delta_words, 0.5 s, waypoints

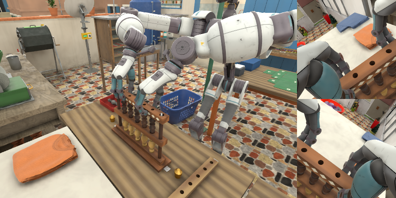R -103 369 706, 6 100 -6, -62 -1 -78, 30, tips 22 33 153, 34 85 155, 9 81 154. L 4 369 589, -6 99 8, 85 1 53, 30, tips 22 -34 152, 33 -87 155, 9 -83 154. Base. Camera 623, 0 49 87, 100 0 0

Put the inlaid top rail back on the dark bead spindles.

R right 1 down 5 away 1 tipaway 0 close 13t501500500i500500500m501500500 L right 1 down 5 away 1 tipaway 0 close 12t500501500i501499500m500499500 B500500500
